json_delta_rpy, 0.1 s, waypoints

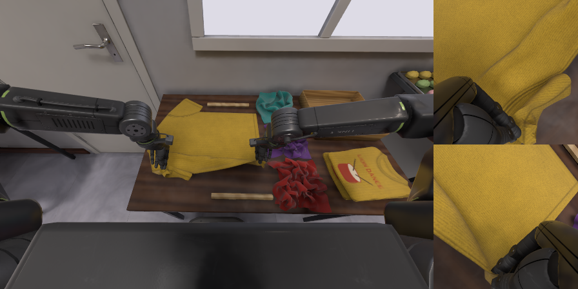R 353 -157 832, -47 -4 -88, 88 8 -47, 0, tips 13 35 105, 19 44 106, 3 40 106, -11 39 102, -23 40 92. L 320 186 850, -62 7 -78, -77 8 63, 0, tips 11 -40 104, 18 -39 104, 5 -47 108, -11 -38 102, -23 -40 91. Base. Head 0 58. Camera 122 0 1312, 53 0 -85, 0 -100 0

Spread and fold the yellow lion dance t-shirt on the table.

{"right": {"position": {"x": 12.8, "y": -0.8, "z": 0.6}, "rotation": {"roll": 0.2, "pitch": -0.8, "yaw": 0.4}, "thumb": {"thumb_x": 5.6, "thumb_y": 35.7, "thumb_z": -21.9}, "index": {"index_x": -3.6, "index_y": -22.0, "index_z": -11.0}, "middle": {"middle_x": 1.8, "middle_y": -12.3, "middle_z": -7.3}, "ring": {"ring_x": 0.0, "ring_y": 0.5, "ring_z": -0.1}, "little": {"little_x": 0.1, "little_y": 0.0, "little_z": 0.0}}, "left": {"position": {"x": 26.1, "y": 0.2, "z": 12.3}, "rotation": {"roll": -0.2, "pitch": 0.2, "yaw": -0.1}, "thumb": {"thumb_x": 5.9, "thumb_y": -30.7, "thumb_z": -19.6}, "index": {"index_x": -2.2, "index_y": 16.8, "index_z": -9.2}, "middle": {"middle_x": -1.0, "middle_y": 16.1, "middle_z": -7.8}, "ring": {"ring_x": 0.0, "ring_y": 0.1, "ring_z": 0.0}}, "base": {"forward": 0.2, "left": 0.0, "turn_left": 0.0}, "head": {"pan": 0.1, "tilt": -0.1}}
